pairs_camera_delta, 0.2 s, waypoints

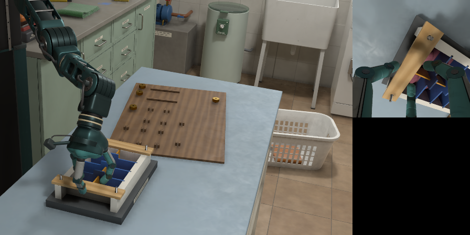R -224 161 1277, -6 87 50, 28 -46 84, 54, tips 0 -35 153, 31 18 153, -31 18 153. Base. Camera 800, 8 -90 -44

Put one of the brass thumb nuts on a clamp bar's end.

position x=+1 y=-13 z=-6 rotation rx=-0.4 ry=-0.2 rz=+0.3 thumb thumb_x=+0 thumb_y=+0 thumb_z=+0 index index_x=+0 index_y=+0 index_z=+0 middle middle_x=+0 middle_y=+0 middle_z=+0 | base forward=+0 left=+0 turn_left=+0.0
